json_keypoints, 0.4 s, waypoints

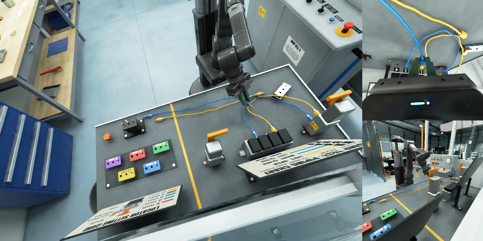R 563 -171 97, 51 19 -84, -35 94 0, 17. Base. Camera 875 -513 789, -47 4 -88, 40 90 -17
{"arm": {"points": [502.0, -193.6, 197.8, 569.1, -188.1, 96.8, 556.2, -153.4, 96.9]}, "base": [0.0, 0.0, 0.000]}

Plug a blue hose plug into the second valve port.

{"arm": {"points": [588.1, -144.0, 164.5, 650.8, -163.8, 63.6, 653.7, -144.0, 63.5]}}
